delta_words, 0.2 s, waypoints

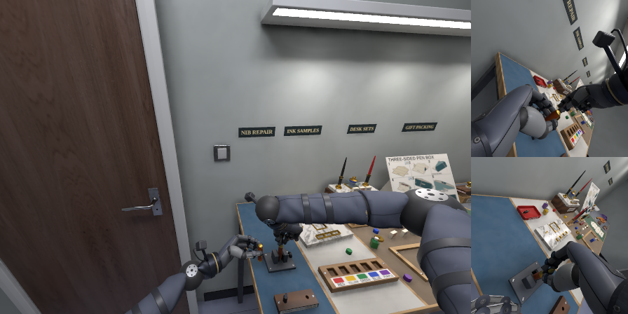R 164 482 426, -1 100 1, 81 0 58, 3, tips 15 37 125, 24 55 125, 6 55 125, -10 42 56, -22 42 51. L 77 487 398, 99 5 -11, -11 0 -99, 12, tips 15 -32 124, 21 -58 125, 4 -59 125, -12 -57 121, -27 -55 109. Base. Camera 593, 0 36 93, 100 0 0

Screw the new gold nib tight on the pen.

R right 1 away 1 tipnear 1 cw 28 close 3t502513495i499495498m500495498r500500500l501500500 L away 1 close 12t501489497i499508498m500503499r500501499l500500500 B500500500
